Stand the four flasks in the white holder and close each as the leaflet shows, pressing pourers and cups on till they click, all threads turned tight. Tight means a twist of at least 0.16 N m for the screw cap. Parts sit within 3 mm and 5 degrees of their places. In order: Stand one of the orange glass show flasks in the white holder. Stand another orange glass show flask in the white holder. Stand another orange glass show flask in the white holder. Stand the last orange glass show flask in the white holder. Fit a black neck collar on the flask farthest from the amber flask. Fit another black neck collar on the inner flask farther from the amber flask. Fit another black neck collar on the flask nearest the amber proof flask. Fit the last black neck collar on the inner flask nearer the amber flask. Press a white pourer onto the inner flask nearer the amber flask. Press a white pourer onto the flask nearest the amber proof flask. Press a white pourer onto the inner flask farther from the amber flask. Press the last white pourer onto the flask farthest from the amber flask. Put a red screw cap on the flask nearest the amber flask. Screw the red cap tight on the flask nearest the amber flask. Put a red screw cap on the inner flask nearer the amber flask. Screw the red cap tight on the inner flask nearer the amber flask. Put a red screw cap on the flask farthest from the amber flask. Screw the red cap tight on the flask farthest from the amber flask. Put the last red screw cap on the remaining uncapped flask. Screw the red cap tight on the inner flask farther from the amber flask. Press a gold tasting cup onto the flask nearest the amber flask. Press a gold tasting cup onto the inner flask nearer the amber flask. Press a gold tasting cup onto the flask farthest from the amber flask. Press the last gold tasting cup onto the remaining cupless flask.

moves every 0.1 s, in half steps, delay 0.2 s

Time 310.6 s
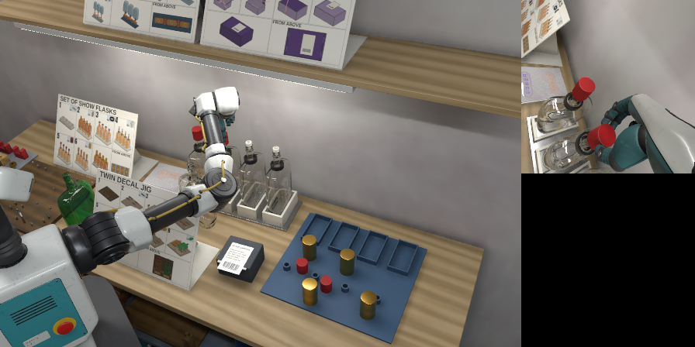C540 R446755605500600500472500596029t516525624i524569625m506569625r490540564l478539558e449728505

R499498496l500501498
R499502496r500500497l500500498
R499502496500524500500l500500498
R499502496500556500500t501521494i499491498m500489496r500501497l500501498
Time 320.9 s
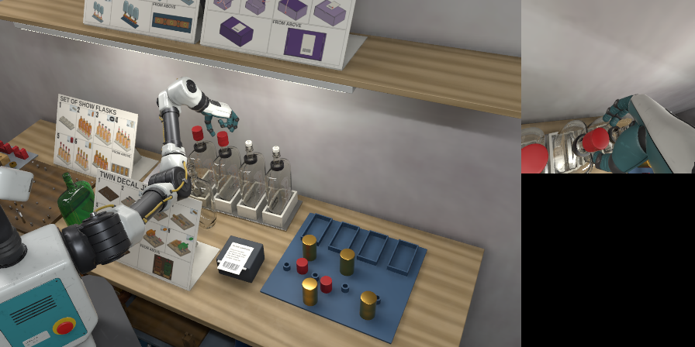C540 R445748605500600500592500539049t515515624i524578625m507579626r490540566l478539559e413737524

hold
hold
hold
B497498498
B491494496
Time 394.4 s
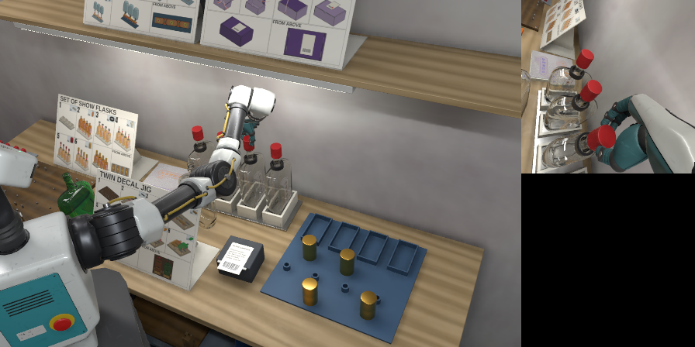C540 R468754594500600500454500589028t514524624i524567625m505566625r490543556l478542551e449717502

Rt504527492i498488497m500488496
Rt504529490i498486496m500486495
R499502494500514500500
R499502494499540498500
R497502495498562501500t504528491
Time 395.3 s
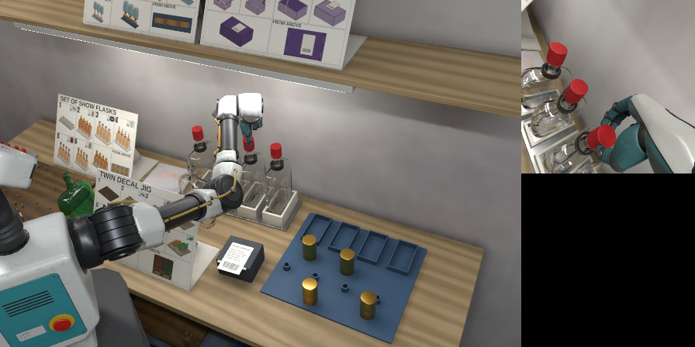C540 R468754594500600500496500600027t514525624i524567625m506567625r490543556l478542551e452725495

R495504496498608501500
R496504498497610499500
R496504498497608499500
R493502497499594498500
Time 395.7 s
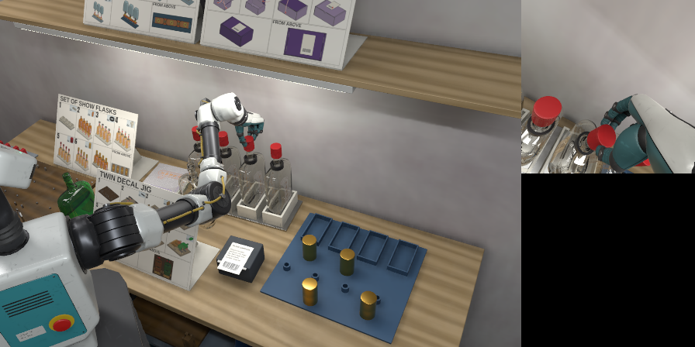C540 R468754594499600501561500579027t514525624i524567625m506567625r490543556l478542551e444732497

R495502496499576498500
R497502495497566499500
R497502495497552499500
R495502496499528498500
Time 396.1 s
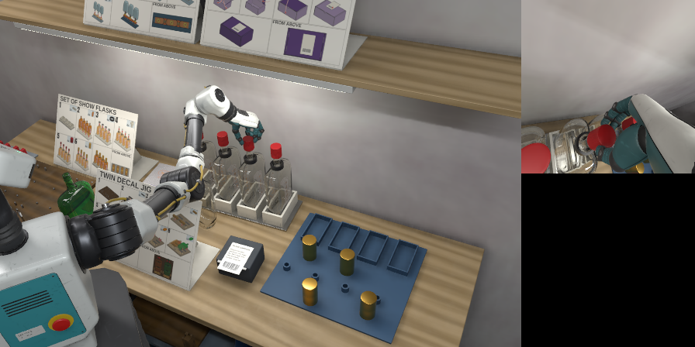C540 R468754594500600501595500530027t514525624i524567625m506567625r490543556l478542551e427726508

hold
R497502495500502500500
hold
hold
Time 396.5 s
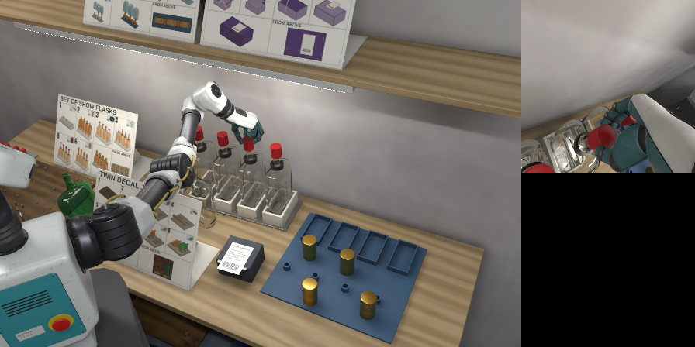C540 R468754594500600500599500513027t514525624i524567625m506567625r490543556l478542551e421717513

R495500496t503520494i498490497m500490496
R495496496t501506499i499497499m500497499
Rt500499500i500501500m500501500
R497496495500496500500t500497500i500503500m500503500
R499496494500478500500t500495500i500505500m500506500
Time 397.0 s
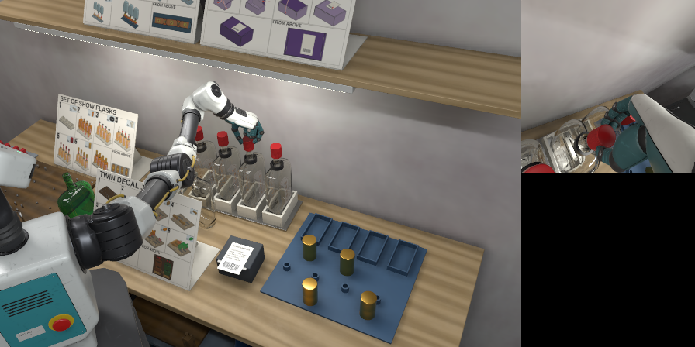C540 R468754594500600500599500513029t514524624i524568625m506567625r490543556l478542551e421717513

R499496494500456500500t501493500i500508500m500509500r500499502l500499501
R499496494500442500500t501496500r500498506l501498505
R500494496500430500500i500502500m500503500r500498504l500498504
R500496496501412502500t500501500r500498506l501498504
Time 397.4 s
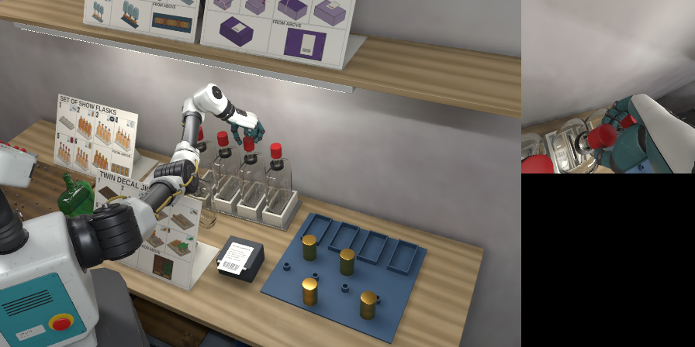C540 R468754594500600500596500527040t514519624i524573625m506573625r490543556l478542551e424723510

R500494496501396502500m500499500r500499505l500499505
R500494496501388502500
R498494497501392502500
R497494499501402502500r500500501
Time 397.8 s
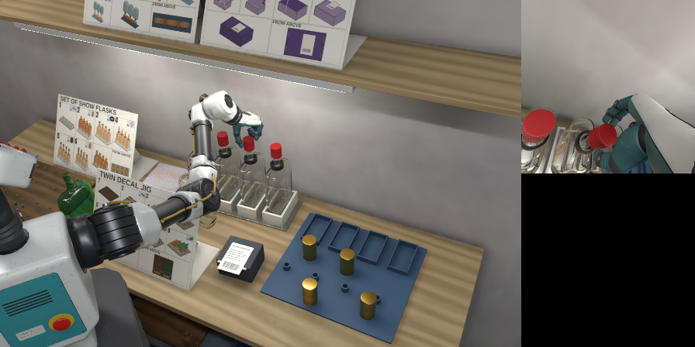C540 R468754594500600499565500576043t515518624i524576625m506576625r490540563l479539557e439732499

R497494499501406502500
R499494498501416502500
R501494497501424502500l501500500
R501494497501432502500
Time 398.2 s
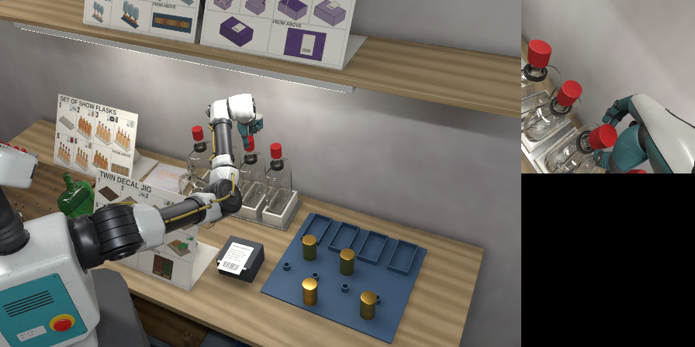C540 R467754594501600499500501600043t515518624i524576625m506576625r490540566l478539559e452727495

R496494498501452502500
hold
hold
hold
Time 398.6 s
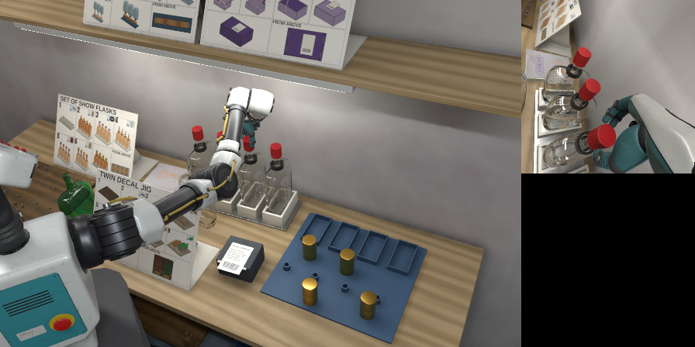C540 R468754594500600500456500590043t515518624i524576625m506576625r490540566l479539559e449717501

hold
hold
R499496494
R499496491
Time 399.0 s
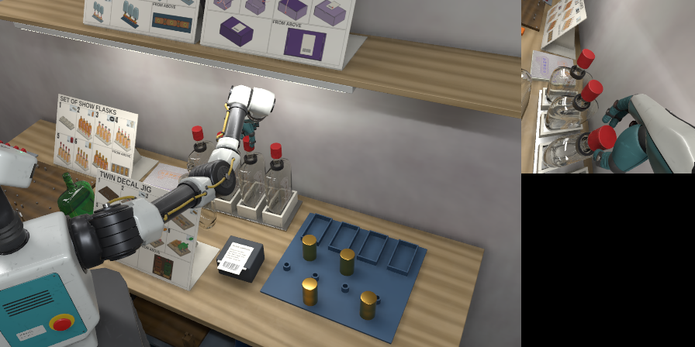C540 R468754594500600499454500589043t515518624i524576625m506576625r490540566l479539559e448717502

R498496489
hold
hold
hold
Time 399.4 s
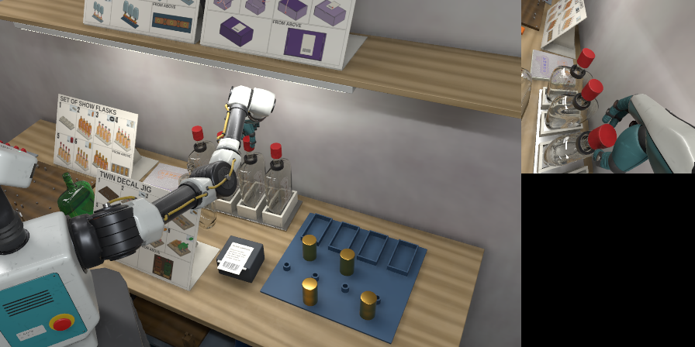C540 R468754594500600499454501589043t515518624i524576625m506576625r490540566l479539559e449717501

R498496497t500505500i500496500m500495500
R499496498
R499496498i500496500m500495500
Rt500504500i500496500m500495500
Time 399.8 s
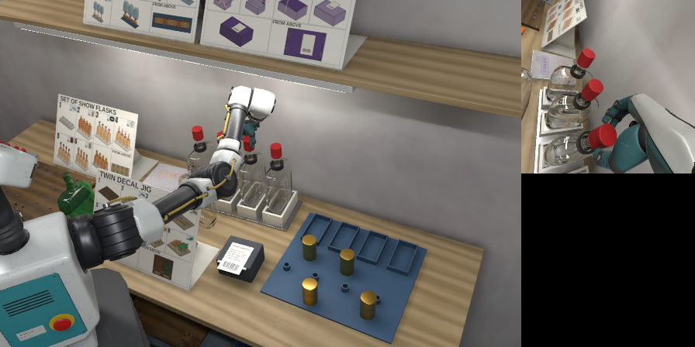C540 R468754594500600499454501589036t515521624i524573625m506572625r490540566l479539559e449717502

R500498496i500496500m500495500
R499500494502504499500t500499500i500496500m500497500
R499500494502526499500t500501500i500501500
R500500493500552500500t501512498i499497499m500494498r500500499l500501499
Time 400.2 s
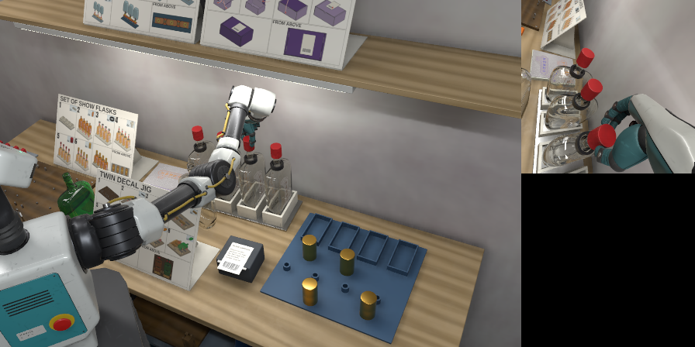C540 R468754594500600500454500589031t515523624i524569625m506569626r490540566l479539559e448716502

R499500494500566500500t502523494i499492498m499490496r500500497l500500498
R497498495500576500500t503529490i498487496m499486494l501500497
R495496496500586500500t503527491i498487496m499485494r500500497l501500497
R496496498500594500500i498486496m500484494r500500497
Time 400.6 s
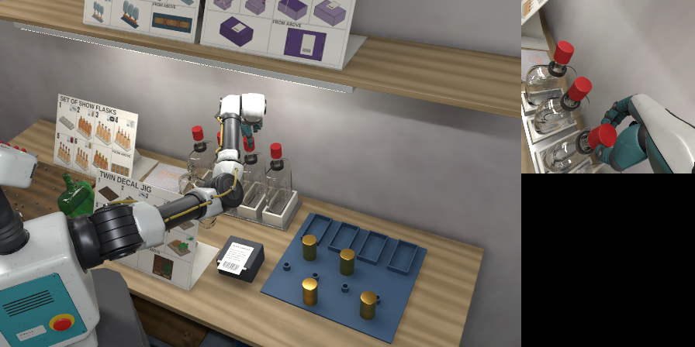C540 R468755594500600500488500599028t515525624i524569625m506568626r490540564l479539558e453724496

R496498498500600500500r500500497l500500498
R498496497500608500500m500485494r500500497l500500498
R498496497500610500500l500500498
R496496498499604498500t503527491r500501497l500501498
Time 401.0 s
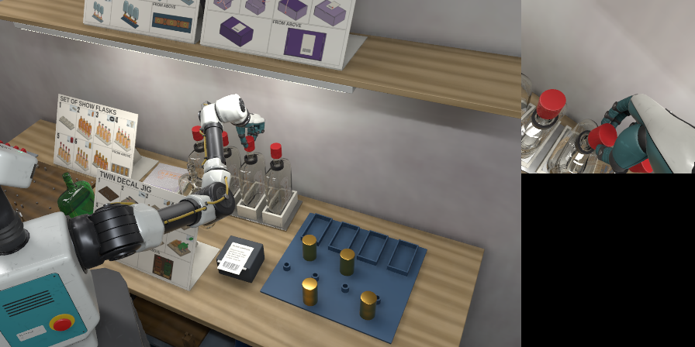C540 R468755594499600500551500586027t515526624i524568625m506568625r490540561l479539555e446731496

R496496498499584498500
R498496497499570498500
R500496496499562498500t504527491r500501499l500501499
R499496494499542498500
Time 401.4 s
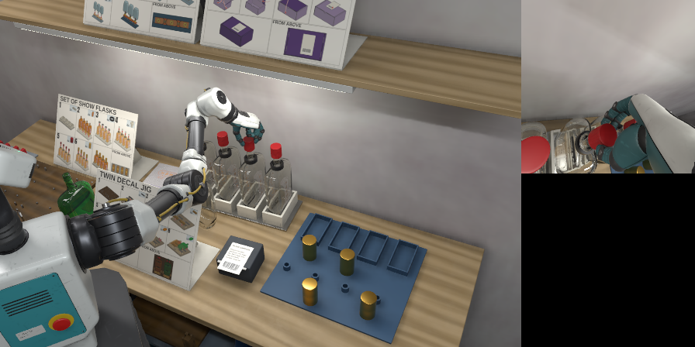C540 R468755594499600500593500536027t514526624i524568625m506568625r490541558l479540553e429728507

R497496495
Rr499501499l500501499
R499496494500500500500
hold
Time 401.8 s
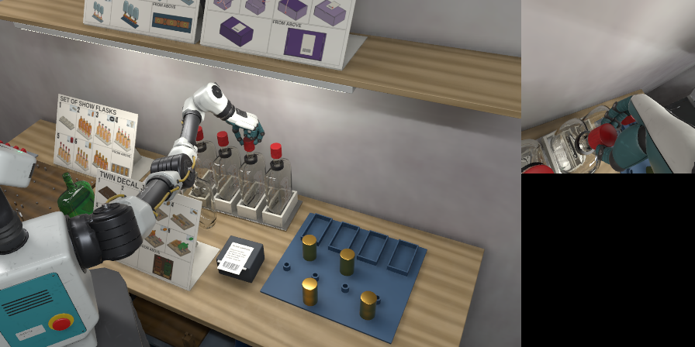C540 R468755594500600500599500513027t514526624i524568625m506568625r490542557l478541552e421718513

Rt502517495i499492498m500491497
R498492497t500503500i500499500m500498500
R498490497t500498500i500502500m500502500
Rt500497500i500504500m500504500
R499492494500492500500t500493499i500507500m500507499r500499502l500499501
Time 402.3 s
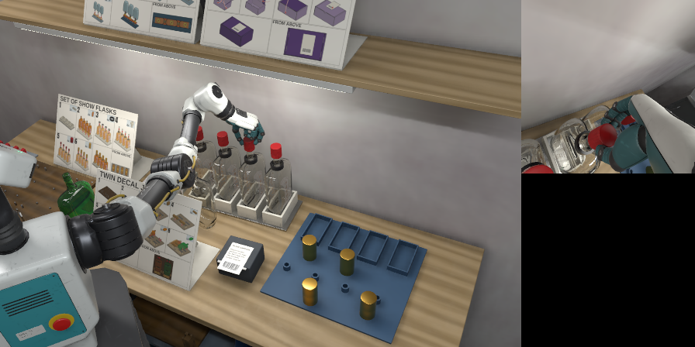C540 R468755594500600500599500513029t514525624i524568625m506568626r490542556l478542551e421717513

R499494494500470500500i500506500l501498503
R499496494500450500500t501496500i500503500r500499506l501498506
R499496494500440500500r500499504l500500504
R500496496500424500500t501501500l500500503
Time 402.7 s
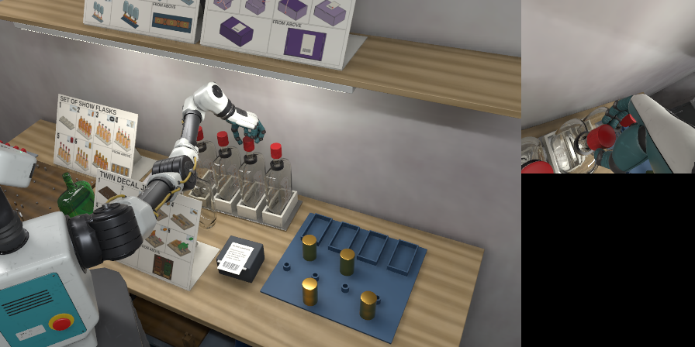C540 R468754594500600500598500521042t514518624i524575625m506575625r490541558l478541552e423721511

R500496496501408502500t500501500r500500502l500500502
R500496496501394502500
R498494497501390502500r500500502l500500502
R498494497501394502500r500500502
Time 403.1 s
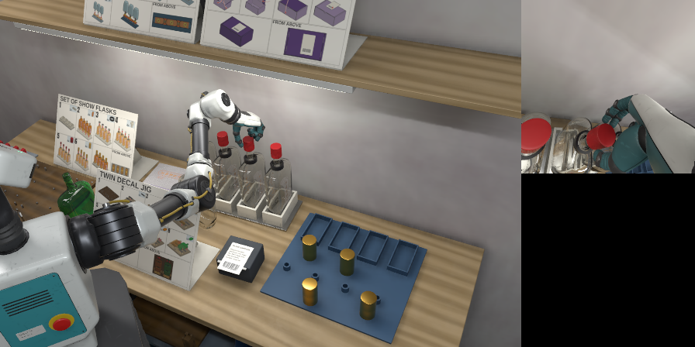C540 R468754594500600499575500566043t515517624i524575625m506576625r490540562l478540557e436731502

R498494497501400502500r500500502l501500501
R499494498501408502500r500500502
R499494498502420503500l501499501
R499494498502426503500
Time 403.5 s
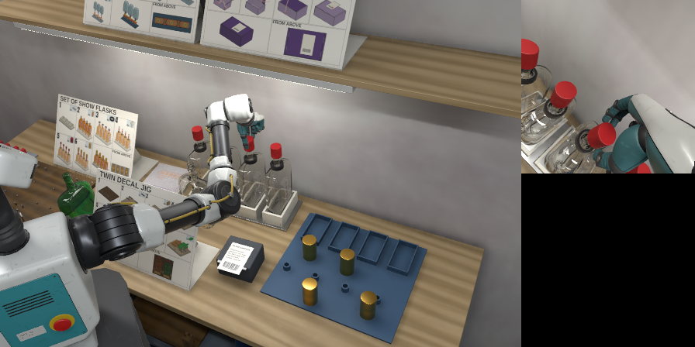C540 R468754594501600499511501599043t515518624i524575625m506576625r490540565l478540559e451728494

R499496498501436502500
R496496498502462499500
R495496496502486499500
hold
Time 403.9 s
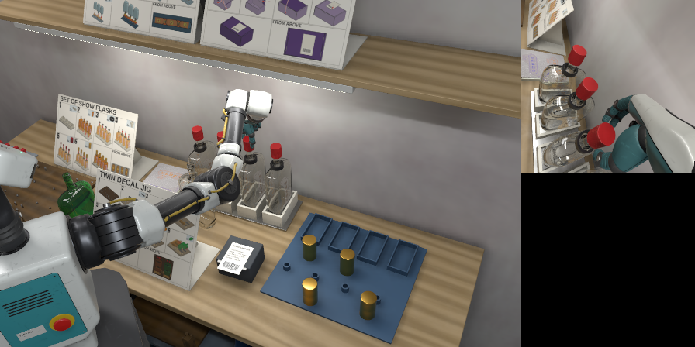C540 R469754594500600499460500592043t515518624i524575625m506576625r490540566l479539560e450719500

hold
R499496494500500500500t500502500i500499500m500498500
R497496495t500505500i500496500m500495500
hold
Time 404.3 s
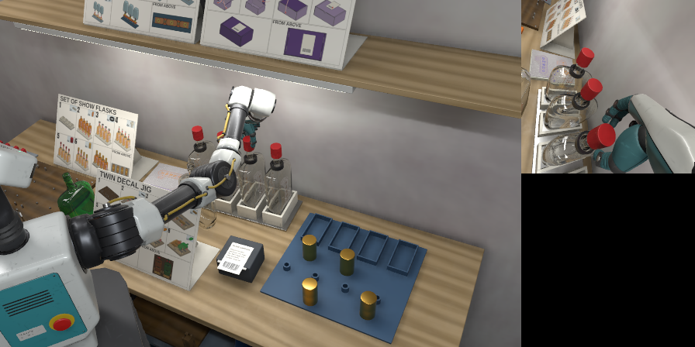C540 R468754594500600500454500589043t515518624i524575625m506576625r490540566l479539560e449717502

Rt500504500i500496500m500496500
Rt500503500i500496500m500496500
Rt500503500i500496500m500496500
Rt500503500i500501500m500496500
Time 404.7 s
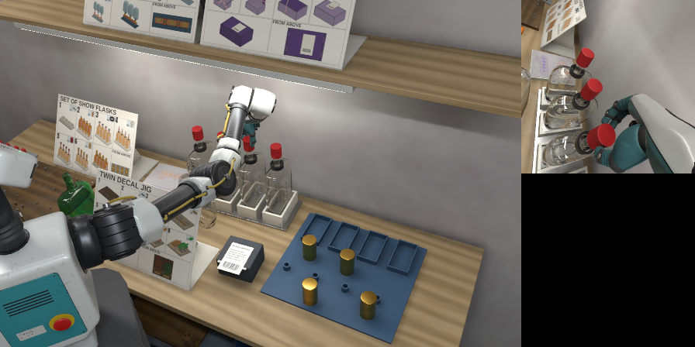C540 R468754594500600500454500589033t515523624i524571625m506571625r490540566l479539560e448717502

Rt500505499i499498500m500498499l500500499
Rt501516496i499492498m500493497r500500497l500500498
Rt502524493i498487497m499489496l501500497
Rt502522493r500500497
Rt502523493i498487497m499488496r500500497l501501497
Rr500500497
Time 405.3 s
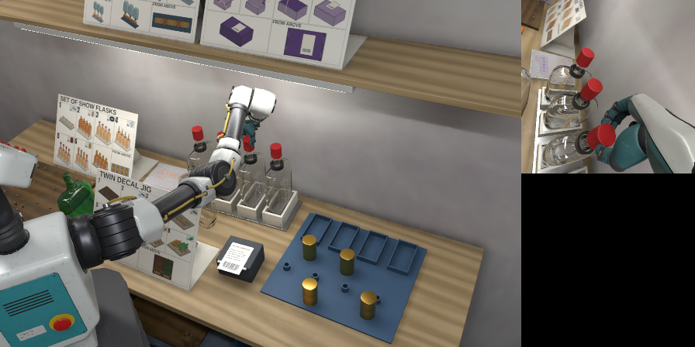C540 R468754594500600500454500589028t515525624i524569625m506568625r490540564l479539558e448717502

R497498495t503524493m500488496r500500497l500500498
R497500495t503525492r500500497l500500498
R499500494500520500500l500500498
R499502494500546500500t503527491i499486496m500488495r500501497l500501498
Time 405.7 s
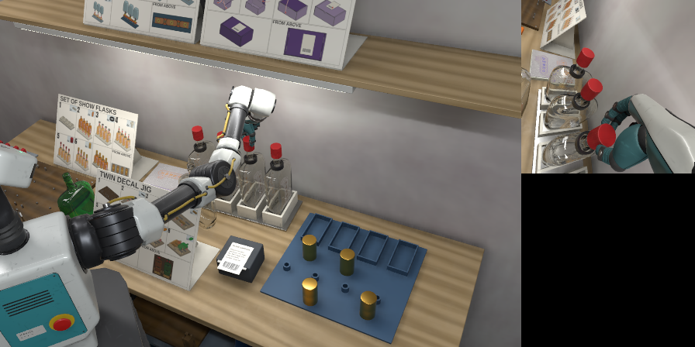C540 R468754594500600500454500589028t515525624i523569625m506567625r490540560l479540555e448717502

R499502494500564500500l500501498
R497500495500572500500
R497502495500582500500
R496502498500592500500t504526491r500501499l500501499
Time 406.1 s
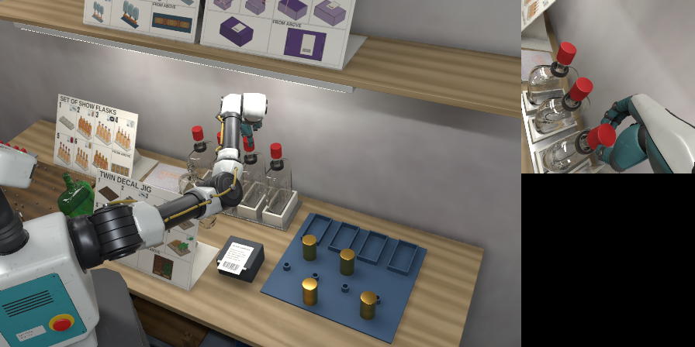C540 R468754594500600500484500599027t514526624i524568625m506568625r490541557l478541552e452723496

R496502498500602500500
R496502498500608500500
R496502498499610498500t505526491r499502499
R496502498497606499500
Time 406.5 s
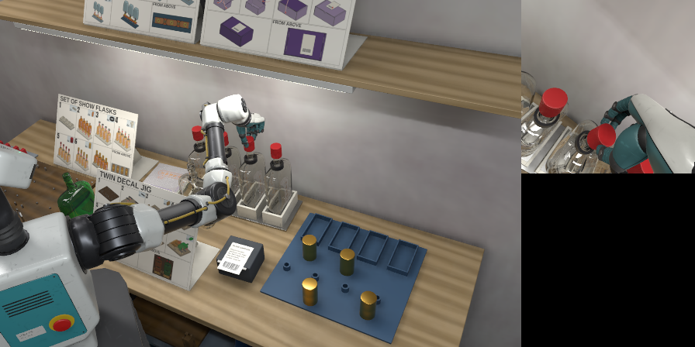C540 R468754594499600501547500588027t514526624i524568625m506568625r490542556l478542551e447731495

R496500498497590499500
R498500497499574498500
R500500496499564498500
R498500497499550498500
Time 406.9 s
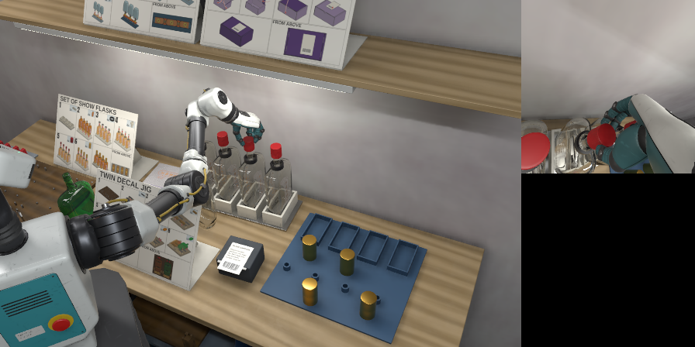C540 R468755594499600500592501540027t515525624i524568625m506567624r490543556l478542551e430728506

R497500495499528498500
R497500495
hold
hold
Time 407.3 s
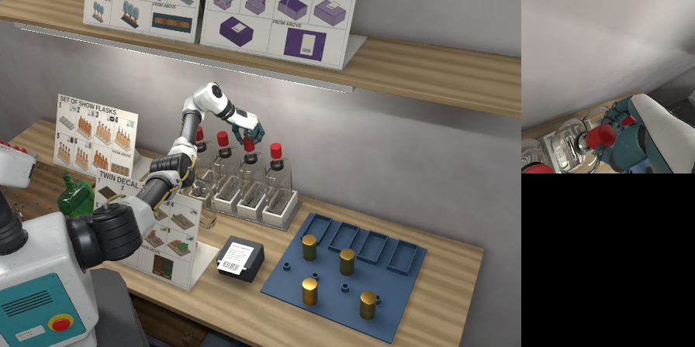C540 R468755594500600500599500513027t515525624i524568625m506567624r490543556l478542551e421717513

R498498497t502515496i499492498m500493498
R498494497t500501500i500499500m500499500
Rt500498500i500502500m500502500
R500496496500496500500t500497500i500504500m500504500
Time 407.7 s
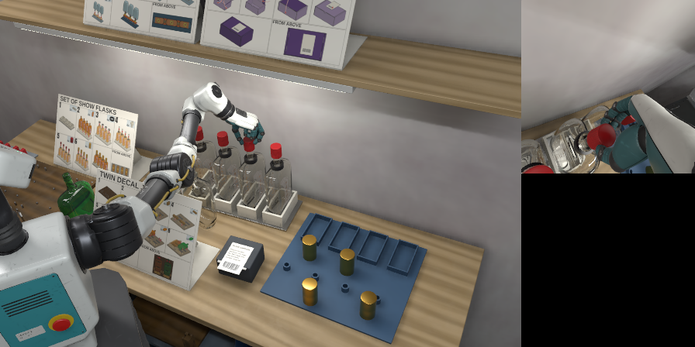C540 R468755594500600500599500512028t514525624i524568625m506567625r490543556l478542551e421717513

R500496496500476500500t501495500i500507500m500507500r500499502l500499501
R499496494500454500500t501494500m500506500r500498504l500498504
R499494494500442500500t501496500i499503500r501497505l501497504
R499494494501430502500t500499500r500499506l501499505
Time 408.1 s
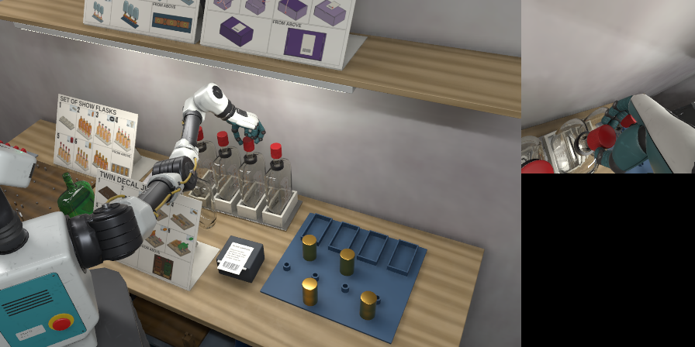C540 R468755594500600499596500528041t515519624i525575625m506574625r490542557l478541552e424723510

R500494496501412502500
R498496497501398502500r500500504l501500503
R498496497501392502500l500500502
R498496497501392502500r500500502l500500502
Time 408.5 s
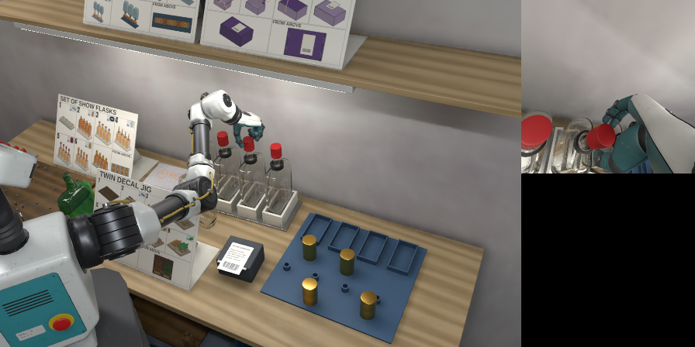C540 R468755594500600499572500569043t515518624i524576625m506575625r490541563l478539557e435731502

R498494497501400502500
R499494498501406502500r500500501
R499494498503416501500
R499494498501426502500
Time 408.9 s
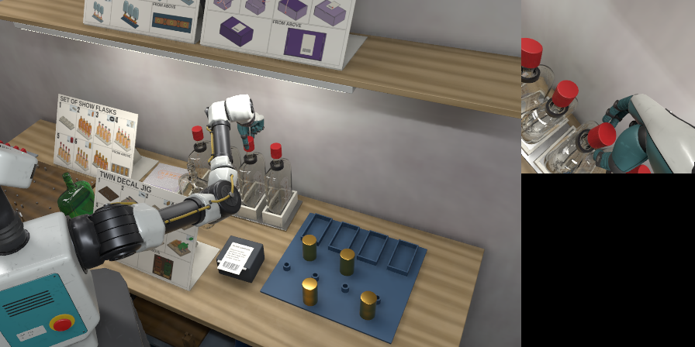C540 R468755594501600499508501600043t515518624i524576625m506575625r490541565l478539559e450729494

R501494497501432502500
R496496498501454502500
R495496496
R496496493500496500500
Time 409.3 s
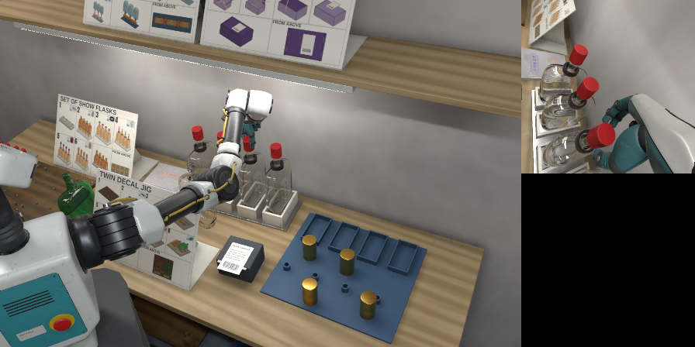C540 R469754594500600500459500591043t515518624i524576625m506575625r490540566l478539559e450720500

hold
hold
Rt500505500i500496500m500496500
hold
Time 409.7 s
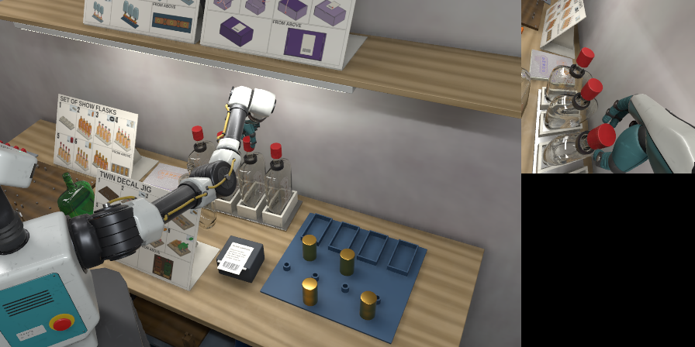C540 R468754594500600500455500589043t515518624i524576625m506575625r490540566l478539559e449717502

Ri500496500m500496500
Rt500503500i500496500m500496500
R497496495t500503500i500496500m500496500
Rt500503500i500496500m500496500
Ri500499500m500499500
